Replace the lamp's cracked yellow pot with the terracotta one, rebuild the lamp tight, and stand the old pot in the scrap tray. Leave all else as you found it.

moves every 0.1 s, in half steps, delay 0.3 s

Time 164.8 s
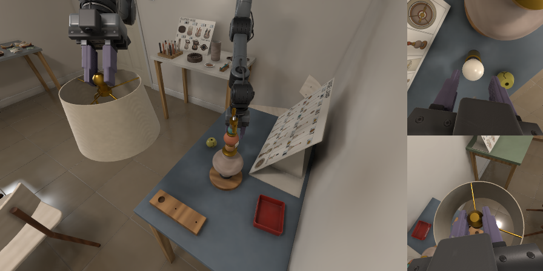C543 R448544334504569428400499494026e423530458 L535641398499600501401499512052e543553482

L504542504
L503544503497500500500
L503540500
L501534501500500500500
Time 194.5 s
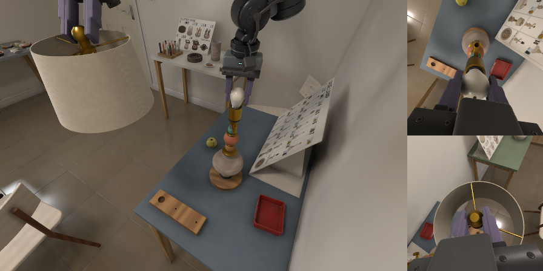C543 R448523334504569428400499494026e423509458 L525573366500600500597500476049e550493437

hold
hold
hold
L499500499e497488494
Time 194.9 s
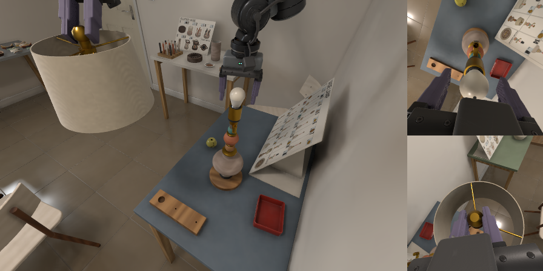C543 R448523334504569428400499494026e423509458 L526573366500600501597500475080e551493437

Le496474487
Le496468484
Le493472487
Le492474489
Le490476490
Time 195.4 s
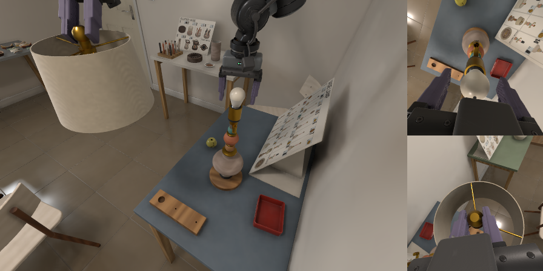C543 R448523334504569428400499494026e423509458 L525573366500600500597500475080e550489435

Le489478491
Le487480493
Le487482493
hold
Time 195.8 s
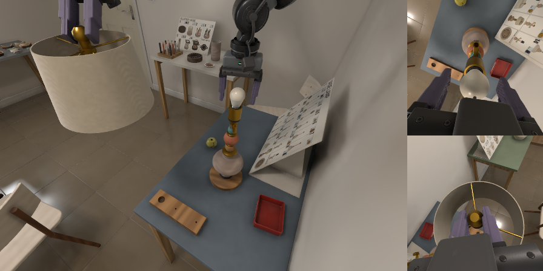C543 R448523334504569428400499494026e423508458 L526573366500600500597500475080e548484433

Le490488496
hold
Le492488497
hold
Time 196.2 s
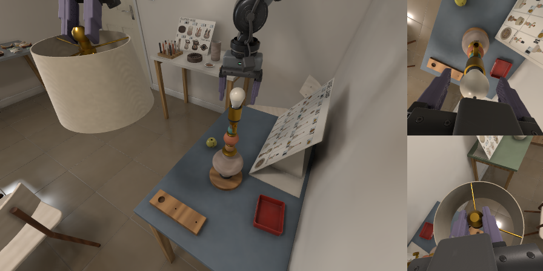C543 R448523334504569428400499494026e423509458 L526573366500600500597500475080e546481432

Le501488496
hold
Le507486496
hold
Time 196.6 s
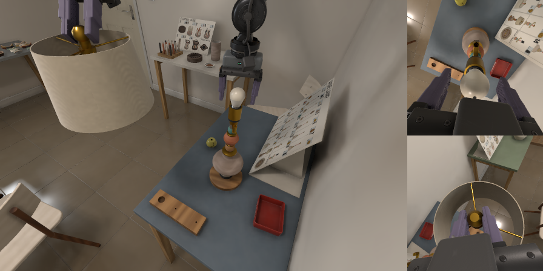C543 R448523334504569428400499494026e423509458 L525573366500600500597500475080e545478431

Le509482494
Le511478495
Le510478493
L503496500500496500500
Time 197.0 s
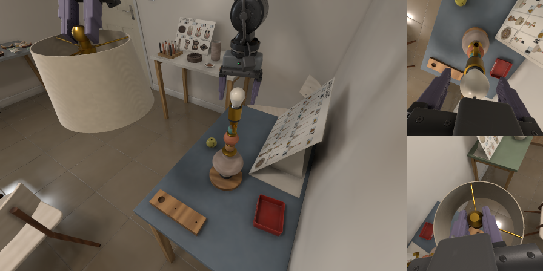C543 R448523334504569428400499494026e423509458 L525573366500600500597500475080e546476430

L501484501500474500500e516480493
L500468500500450500500e520474495
L499458499500436500500e521476496
L499456499500434500500
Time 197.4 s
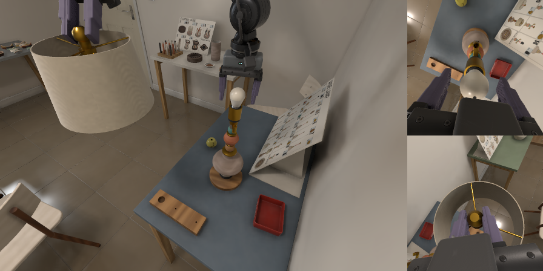C543 R448523334504569428400499494026e423509458 L526572366500600501599500484080e549471429

L496454501503448500500
L486456505507464502500
L457464511513468507500
L430478517518462513500e435492499
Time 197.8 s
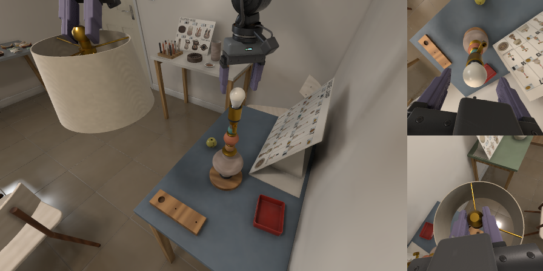C543 R448523334504569428400499494026e423509458 L525562366500600501596500528080e553466428

L413502526521454516500e426506505
L405520528520448517500e435526510
L403538535519444520500e469540511
L407550537517442520500e513546510
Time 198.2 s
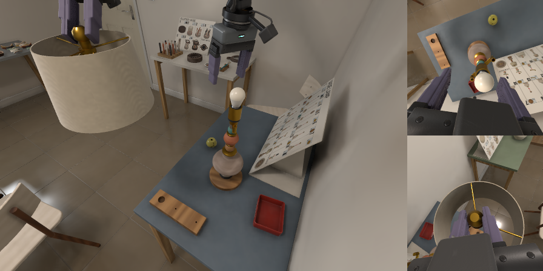C543 R448523334503569428400499494026e423509458 L512557370489599512583503556080e541465428

L416556540514438523500e561564508
L419558540510436524500e586580517
L426556538507432524500e593590530
L424556543505430526500
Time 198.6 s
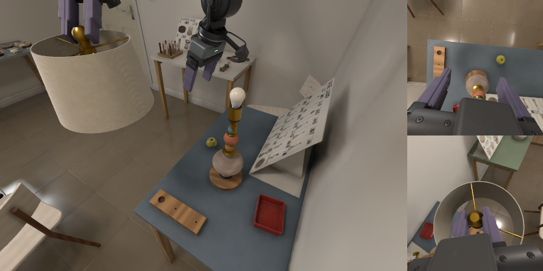C543 R448523334504569428400499494026e423509458 L491568379468593515550503587080e542476431

L429554544504428527500
L430552546500426528500
L430546548497426528500
L433540548495430527500
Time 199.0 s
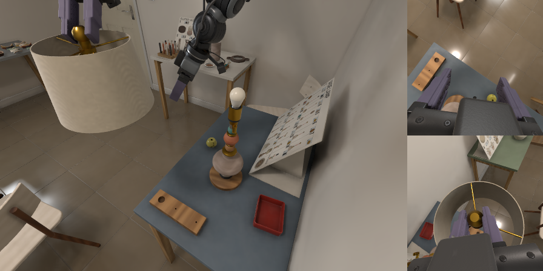C543 R448523334504569428400499494026e423509458 L474581388448585497499503600080e560497440

L443530539493442521500
L459520529493456515500
L479510515494476508500
L496504504497492503500
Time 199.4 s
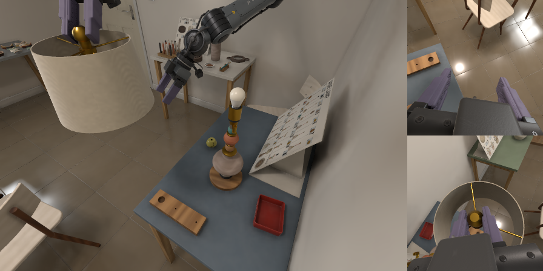C543 R448523334504569428400499494026e423509458 L460590398442574466450500586080e564517458

hold
hold
hold
hold
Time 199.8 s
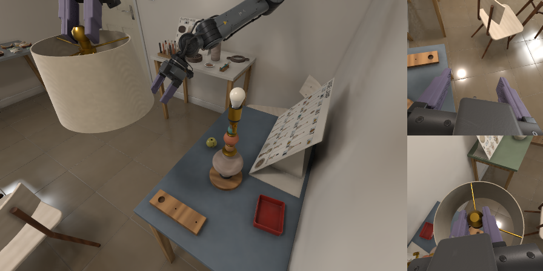C543 R448523334504569428400499494026e423509458 L457591400443571458441500580080e563521463

R497498500 B500499502
R492498500500502500500 B499498504
R489500500 B499497505
R489500500500504500500 B499496507
R486498500 B498495508
R484498501500504500500 B498495510
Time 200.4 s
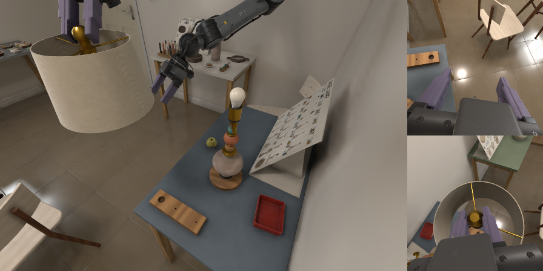C543 R448523334503569428400499494026e423509458 L458591400444571458440500580080e563521464

R480500502500506500500 B498494511
R479498500 B498493513
R474498501500506500500 B497492514
R473500502500506500500 B497492515
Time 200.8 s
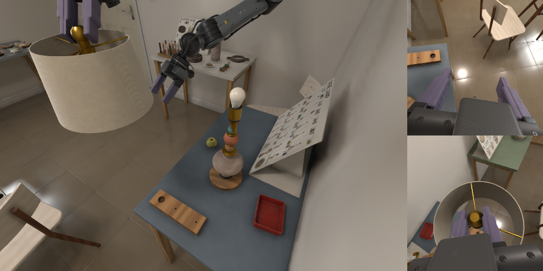C543 R448523334503569428400499495026e421509457 L459591400445571456438500578080e562521467

R473500502498506501500 B497491516
R470500502498508501500 B496490518
R468498502500508500500 B496490519
R467498503500508500500 B496490520
